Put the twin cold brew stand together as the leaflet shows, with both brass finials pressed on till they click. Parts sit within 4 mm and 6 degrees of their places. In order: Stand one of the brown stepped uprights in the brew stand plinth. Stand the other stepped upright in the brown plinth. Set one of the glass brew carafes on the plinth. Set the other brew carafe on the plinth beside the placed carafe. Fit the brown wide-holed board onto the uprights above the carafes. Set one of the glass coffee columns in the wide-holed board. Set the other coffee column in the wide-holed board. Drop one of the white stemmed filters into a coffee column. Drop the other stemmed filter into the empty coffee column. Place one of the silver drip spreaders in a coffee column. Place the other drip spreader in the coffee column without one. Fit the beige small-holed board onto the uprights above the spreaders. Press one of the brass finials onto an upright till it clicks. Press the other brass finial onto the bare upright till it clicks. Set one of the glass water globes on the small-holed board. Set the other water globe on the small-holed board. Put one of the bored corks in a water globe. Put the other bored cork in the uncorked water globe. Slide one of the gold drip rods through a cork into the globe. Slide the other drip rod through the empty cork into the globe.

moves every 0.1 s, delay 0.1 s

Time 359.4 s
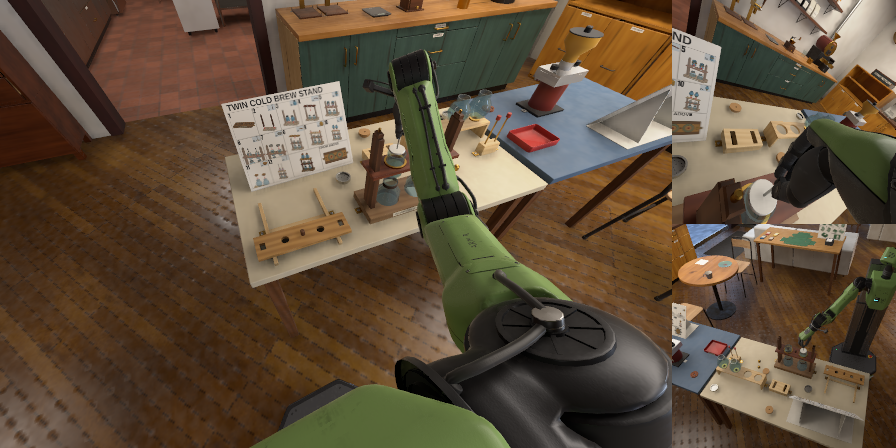C552 R544600407503600503540496592005t515536625i521557626m505555626r490540566e551592323 E475552

R501508499
R500508500500500500500
R500505500
hold
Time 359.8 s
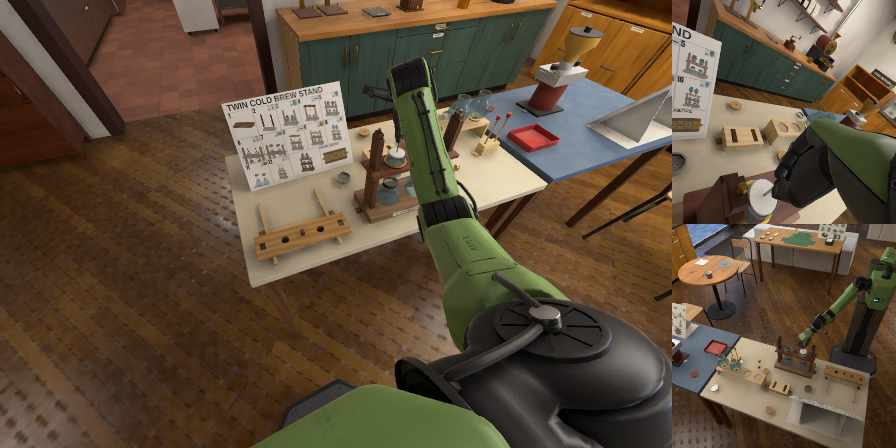C552 R544603407504600503540495592005t515536625i521557626m505555626r490540566e551594322 E475552

hold
R500507499500501500500
R500514499
R500519500
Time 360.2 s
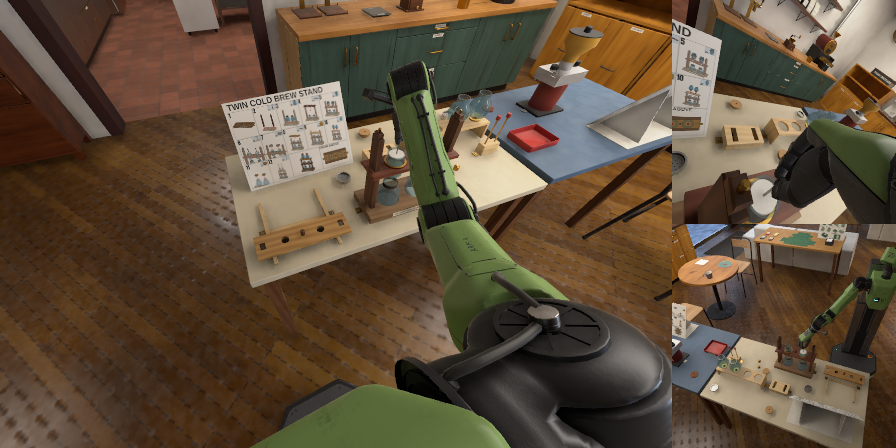C552 R544606407504600503541496591005t515536625i521557626m505555626r490540566e552595321 E475552

R500520500
R499519500
R499516500
R500512500
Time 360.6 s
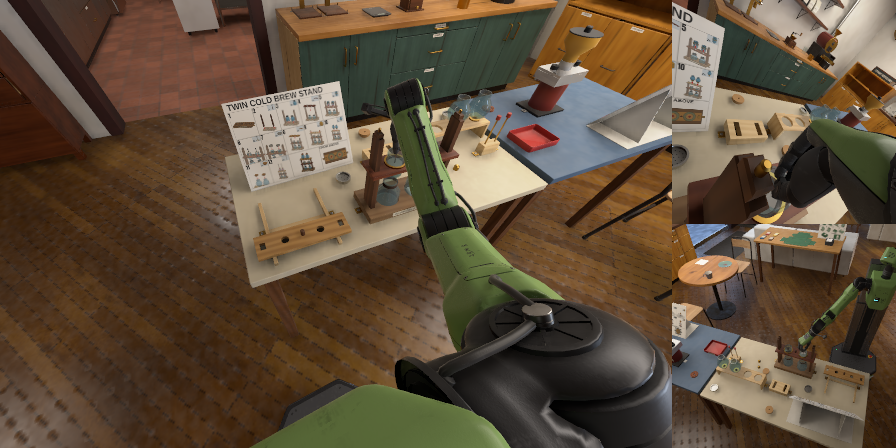C552 R544615407504600503541496591005t515536625i521557626m505555626r490540566e552598319 E475552

R500508499
hold
R499501500
hold
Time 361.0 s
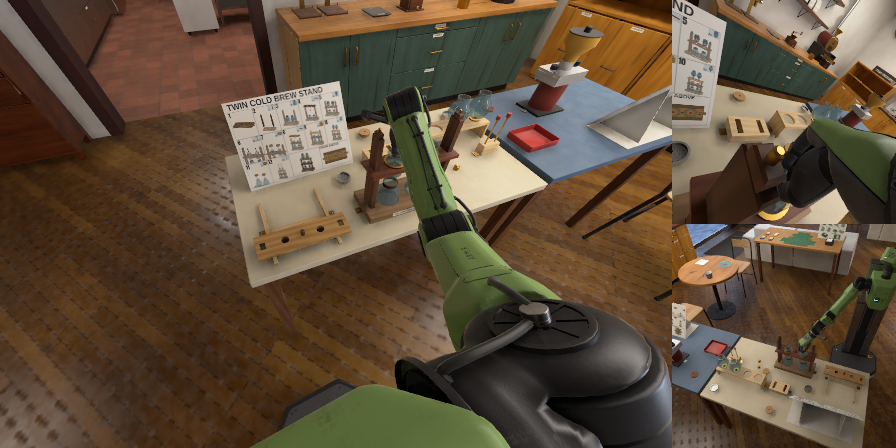C552 R544616407503600503541496591005t515536625i521557626m505555626r490540566e552599318 E475552

hold
Rt499501500i500499500m499500500
Rt499500500i500499500m499500500
Rt500499500i500501500m500501500
Rt500499500i500502500m501502500
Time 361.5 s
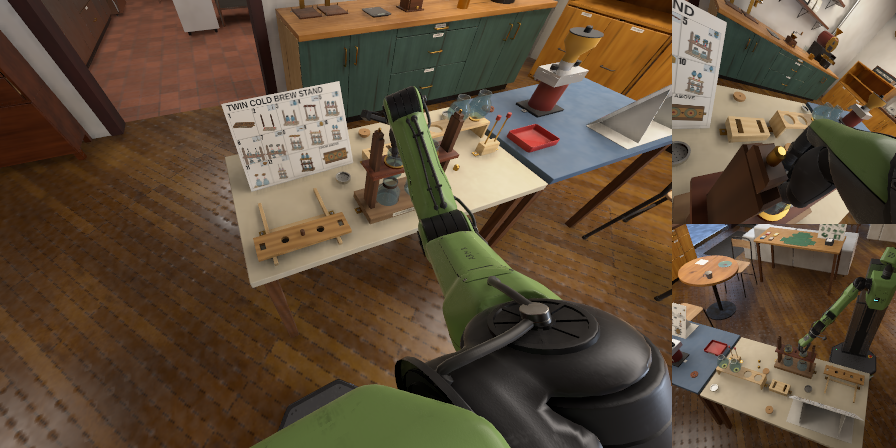C552 R544616407503600503540496591007t515535625i521558626m504556626r490540566e552599318 E475552

Rt501497500i499503500m501503500
Rt500496500i499504500m500504500
Rt500497499i501503499m500505499
Ri503501499m501504499
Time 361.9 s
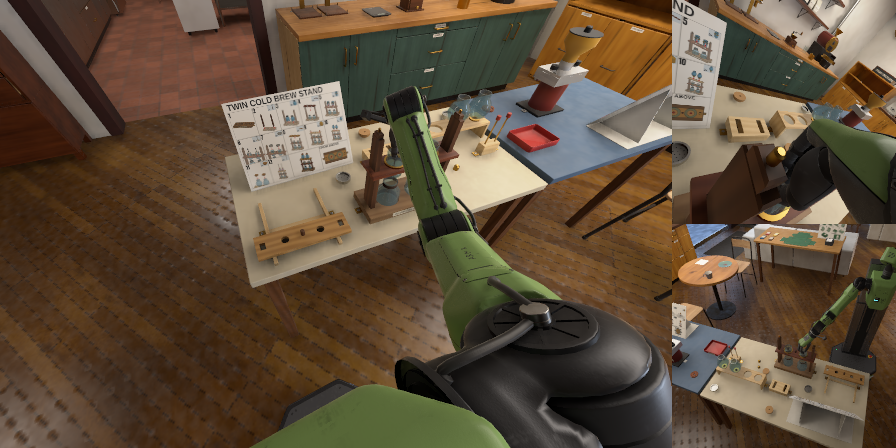C552 R544616407503600503540496591013t515533625i520562626m504559625r490540566e552599318 E475552

hold
Rt500499500m501503501
Ri501500500m502502501
hold
Rm501502501
Rt499498500
R500499500
R500491500
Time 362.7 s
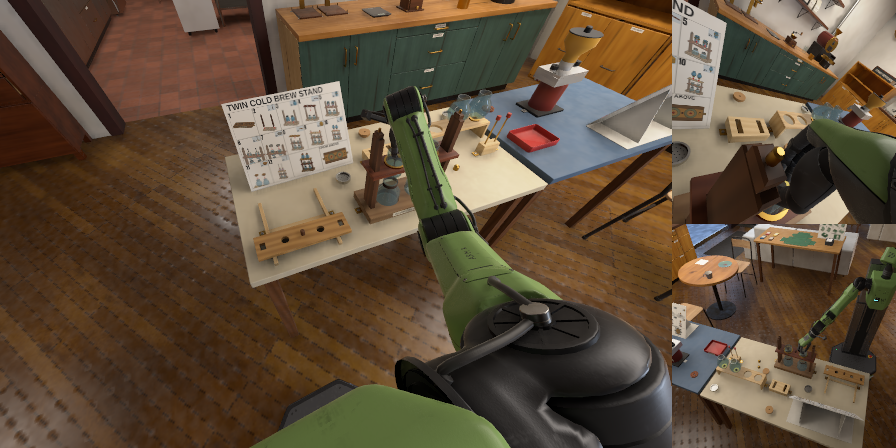C552 R544616407504600503541496591014t515533624i524562625m507562625r490540566e552599318 E475552

R501480501
R505466503500502500500m499499499
R512457505499504501500t500501500
R519453505499505501500
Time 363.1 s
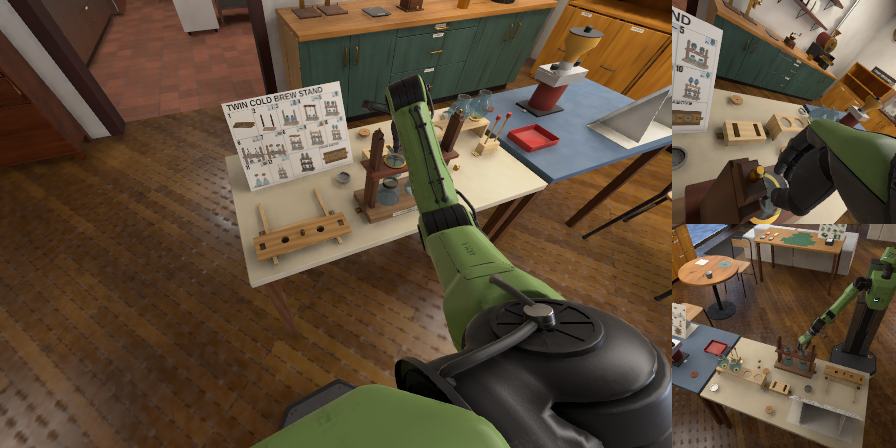C552 R546606408503600503542496591016t515531624i524562625m506562625r490540566e552593322 E475552

R523454504499506501500
R521464502499505502500
R516475501499504502500
R508488500499502501500
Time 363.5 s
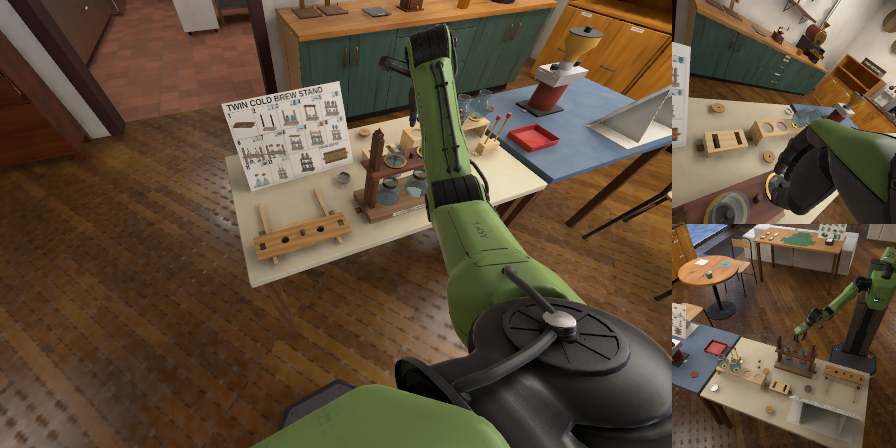C552 R554589409501600501549498587015t515532624i524562625m506562625r490540566e554582328 E475552

hold
hold
B501500502
B508500511
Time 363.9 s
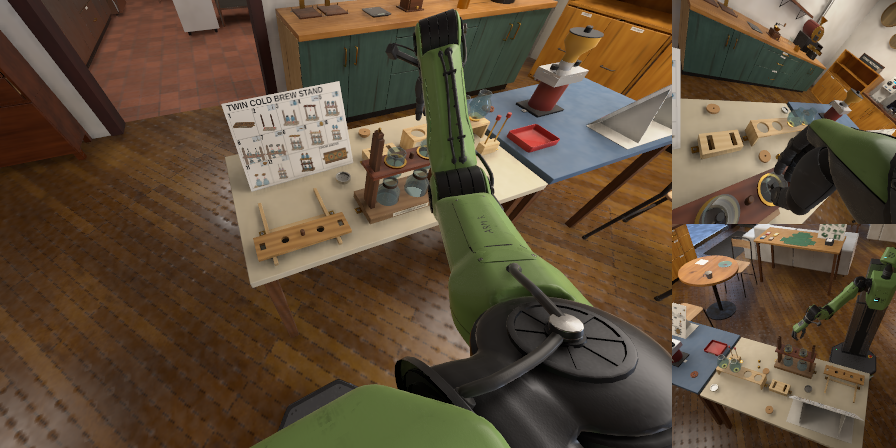C552 R555587409501600500550499587015t515532624i524562625m506562625r490540566e554581328 E475552

B520501528
R497501502 B533501547
B541502558
R496502503 B542502558
